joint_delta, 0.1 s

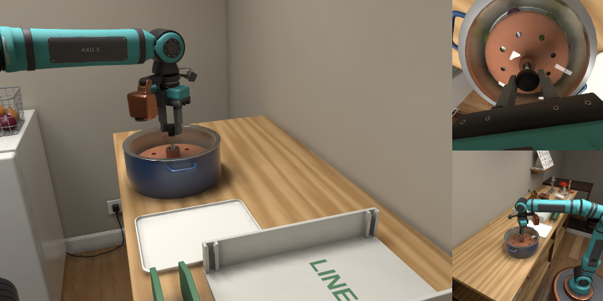R joints -1 -6 101 0 86 154, 594 13 1013, 0 0 -100, 46 -89 0, 39. Camera 192 -942 1381, 48 79 -39, 85 -53 -2

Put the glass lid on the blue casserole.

R499500501500499501524
